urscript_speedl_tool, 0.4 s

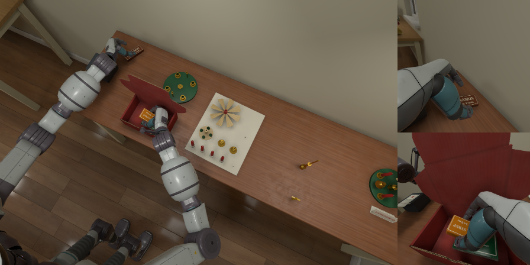R -252 1191 450, -62 73 29, 43 0 90, 33, tips 22 21 153, 22 91 154, 9 56 78. L -383 1166 836, 53 74 43, 64 -1 -77, 40, tips 21 -17 153, 21 -100 154, 9 -54 93. Base. Camera 2057, 0 96 29, 100 0 0

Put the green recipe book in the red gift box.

speedl(in_tool([-0.040, 0.000, 0.044, 0.00, 0.00, 0.00]), a=5) # right
rq_move(218) # right
set_thumb([-0.002, 0.002, 0.000]) # right
set_index([0.000, 0.000, 0.000]) # right
set_middle([0.000, 0.000, 0.000]) # right
speedl(in_tool([0.000, 0.000, 0.000, 0.00, 0.00, 0.00]), a=5) # left
rq_move(169) # left
set_thumb([0.000, 0.000, 0.000]) # left
set_index([0.000, 0.000, 0.000]) # left
set_middle([0.000, 0.000, 0.000]) # left
set_base([0.000, 0.000, 0.000])
